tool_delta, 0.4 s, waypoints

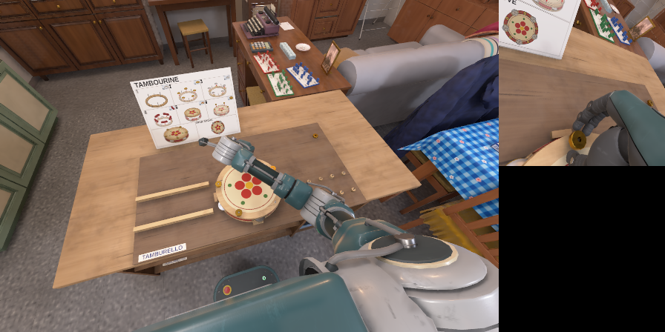R -38 643 442, 1 100 0, 39 0 92, 26, tips 16 27 124, 24 67 126, 6 68 125, -10 43 56, -22 42 51. Base. Camera 722, 0 84 54, 100 0 0

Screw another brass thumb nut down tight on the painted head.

R501502498500500391503t500499500i500503499m500501500r500497506l500498504 B500500500
